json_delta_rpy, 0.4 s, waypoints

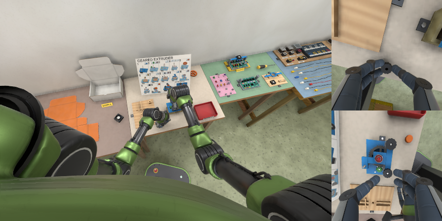R 556 66 141, -3 -3 -100, -79 -62 4, 29, tips 0 -24 145, 12 23 147, -12 23 147. L 439 115 32, -1 2 -100, 60 -80 -2, 16, tips 0 19 145, 12 -13 145, -12 -15 146. Base. Head 13 63. Camera 96 14 964, 44 10 -89, 22 -98 0

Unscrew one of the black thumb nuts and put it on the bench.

{"right": {"position": {"x": -0.4, "y": -0.4, "z": 0.0}, "rotation": {"roll": 0.0, "pitch": 0.0, "yaw": 0.1}, "thumb": {"thumb_x": 0.0, "thumb_y": -0.1, "thumb_z": -0.1}, "index": {"index_x": 0.0, "index_y": 0.4, "index_z": 0.1}, "middle": {"middle_x": 0.0, "middle_y": 0.4, "middle_z": 0.1}}, "left": {"position": {"x": -0.1, "y": 0.1, "z": -13.6}, "rotation": {"roll": -0.1, "pitch": -0.1, "yaw": -0.3}, "grip": 0.15, "thumb": {"thumb_x": 0.0, "thumb_y": 2.5, "thumb_z": 0.4}, "index": {"index_x": 0.0, "index_y": -2.4, "index_z": 0.3}, "middle": {"middle_x": 0.0, "middle_y": -2.4, "middle_z": 0.3}}, "base": {"forward": 0.3, "left": 0.2, "turn_left": 0.0}, "head": {"pan": -0.1, "tilt": -0.2}}
